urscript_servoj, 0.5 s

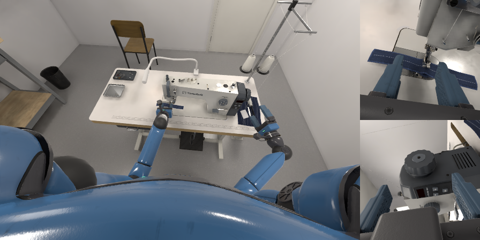R joints 45 -4 105 85 -64 13, 523 -381 159, 95 31 0, 0 1 -100, 94. L joints -12 -3 101 -19 -37 -156, 608 148 39, 89 1 -46, 4 -100 4, 49. Torso joints 595. Camera 96 7 744, 50 5 -86, 10 -99 0
servoj([0.7899, -0.0758, 1.8388, 1.4751, -1.1094, 0.2204]) # right
rq_move(1) # right
servoj([-0.2098, -0.0547, 1.7617, -0.3341, -0.6488, -2.7213]) # left
rq_move(122) # left
set_torso([0.595])

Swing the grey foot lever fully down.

servoj([0.7892, -0.0758, 1.8385, 1.4744, -1.1085, 0.2203]) # right
servoj([0.0464, 0.0889, 2.0080, 0.1766, -1.3287, -2.7256]) # left
rq_move(253) # left
